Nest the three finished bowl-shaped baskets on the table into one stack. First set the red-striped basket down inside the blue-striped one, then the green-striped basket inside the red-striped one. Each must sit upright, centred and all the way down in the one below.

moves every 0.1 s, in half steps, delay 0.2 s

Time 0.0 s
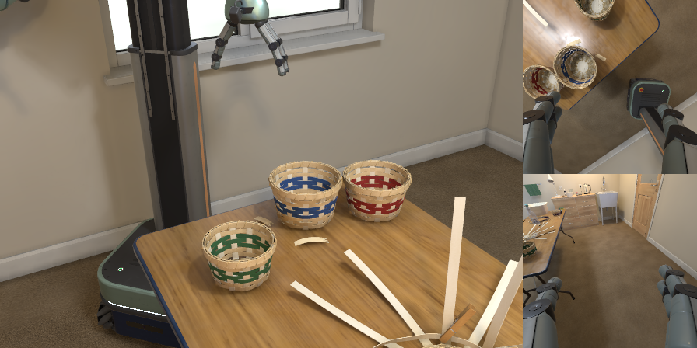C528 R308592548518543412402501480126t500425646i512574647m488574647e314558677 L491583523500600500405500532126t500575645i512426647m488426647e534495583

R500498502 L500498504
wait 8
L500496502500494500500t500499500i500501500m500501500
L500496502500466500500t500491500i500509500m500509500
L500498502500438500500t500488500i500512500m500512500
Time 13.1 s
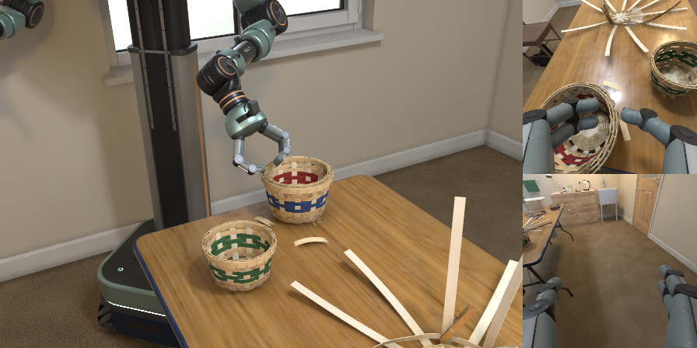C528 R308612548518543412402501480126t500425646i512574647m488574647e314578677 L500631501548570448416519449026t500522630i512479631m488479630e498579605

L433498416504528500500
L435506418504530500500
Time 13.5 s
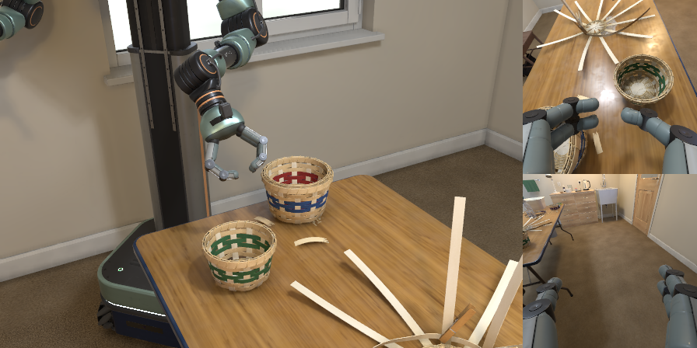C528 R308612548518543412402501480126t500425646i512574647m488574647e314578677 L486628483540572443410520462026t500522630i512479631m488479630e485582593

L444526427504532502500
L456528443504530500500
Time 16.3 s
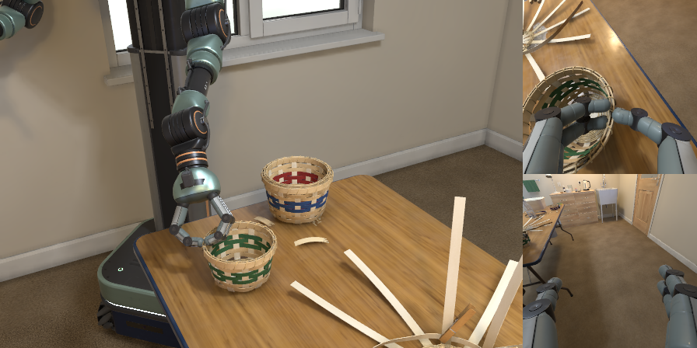C528 R308612548518543412402501480126t500425646i512574647m488574647e314578677 L470648455517575436402521498002t500511629i512493630m488491630e466572565

hold
L502488502
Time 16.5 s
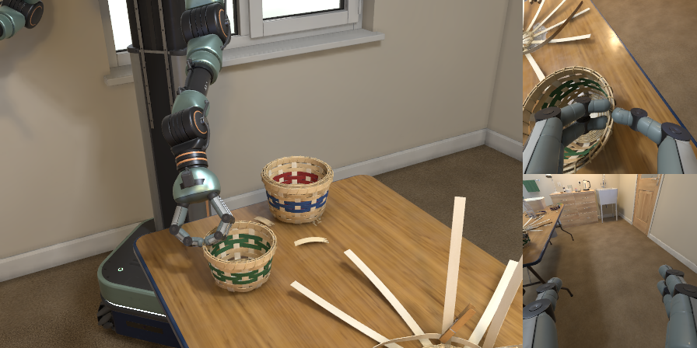C528 R308612548518543412402501480126t500425646i512574647m488574647e314578677 L470648455517575436402521498002t500511629i512493630m488492630e466572565

L502472502
L504448504
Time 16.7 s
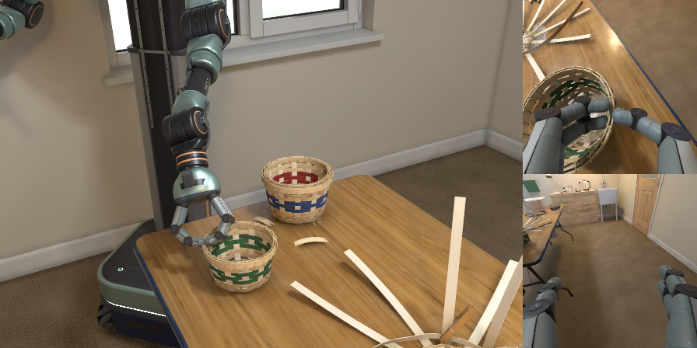C528 R308612548518543412402501480126t500425646i512574647m488574647e314578677 L470648455517575436402521498002t500511629i512493630m488492630e466572565

L505426509
L514410522500496500500
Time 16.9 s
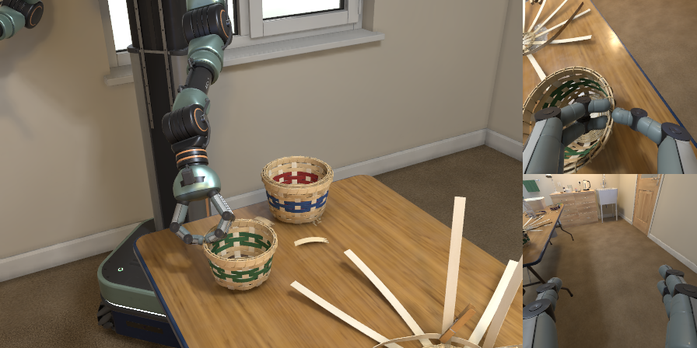C528 R308612548518543412402501480126t500425646i512574647m488574647e314578677 L470646455517575437402521498002t500511629i512493630m488492630e467573566

L522406537500492500500
L532414554500488500500
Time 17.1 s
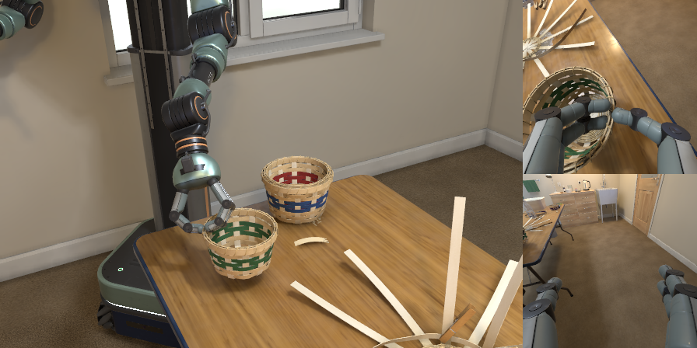C528 R308612548518543412402501480126t500425646i512574647m488574647e314578677 L470639455517575436402521498002t500511629i512493630m488492630e470575570

L541428567500482500500
L548446578500478500500
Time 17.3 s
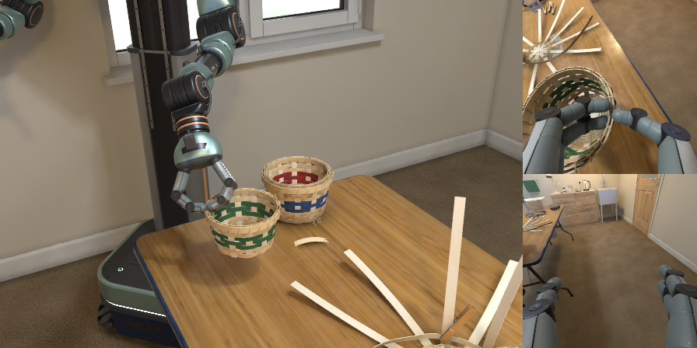C528 R308612548518543412402501480126t500425646i512574647m488574647e314578677 L472629459519575437402520496002t500511629i512493630m488492630e475577574

L553460584500478500500
L557474589500478500500
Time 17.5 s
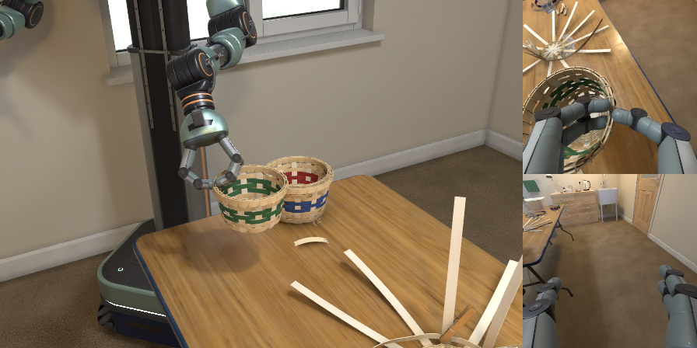C528 R308612548518543412402501480126t500425646i512574647m488574647e314578677 L477621466522575438403520490002t500511629i512493630m488492630e482578580

L558484593500478500500
L560492593500478500500
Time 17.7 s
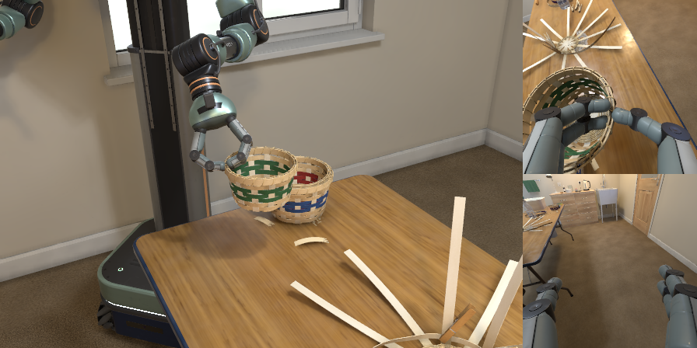C528 R308612548518543412402501480126t500425646i512574647m488574647e314578677 L482617475527575440404520482002t500511629i512493630m488492630e489578586

L558498591500478500500
L553504584500476500500
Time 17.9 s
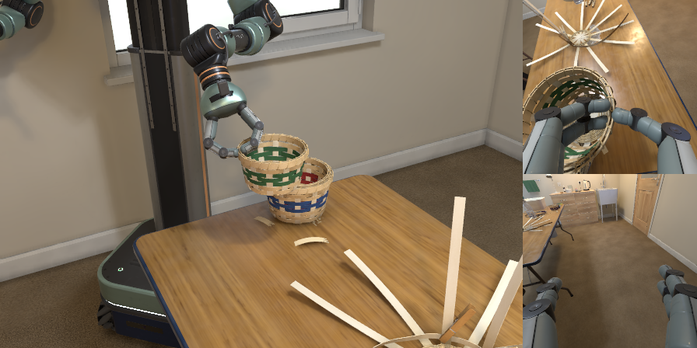C528 R308612548518543412402501480126t500425646i512574647m488574647e314578677 L488615484531575442405520475002t500511629i512493630m488492630e498576592

L544508571500478500500
L531508550502484500500
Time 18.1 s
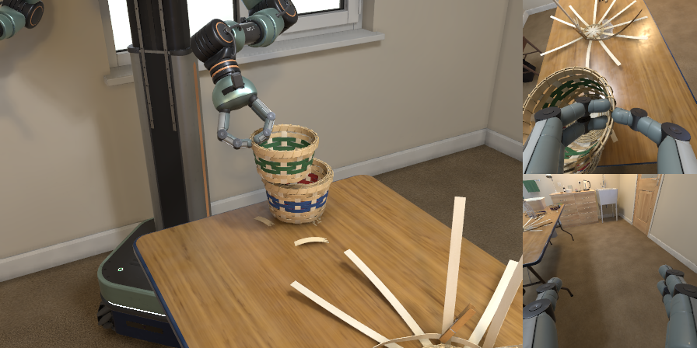C528 R308612548518543412402501480126t500425646i512574647m488574647e314578677 L494615494536575445408520468002t500511629i512493630m488492630e507572598

L521506532502490500500
L508502515500494500500
